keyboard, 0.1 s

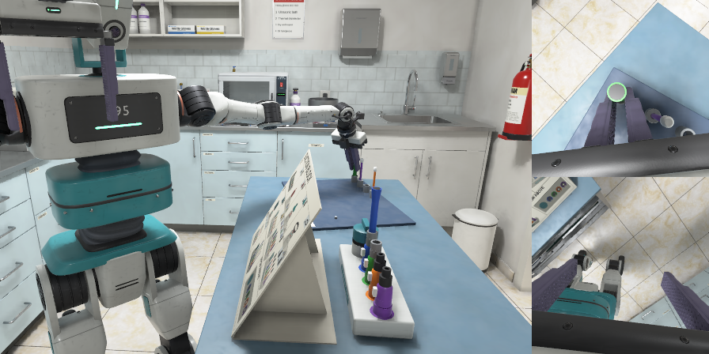R -310 90 593, 0 100 0, -79 0 -62, 128. L 364 420 1489, 30 90 32, 72 0 -69, 14. Base. Camera 495, 0 30 95, 100 -1 0

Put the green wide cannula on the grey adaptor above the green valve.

L> r9 x14
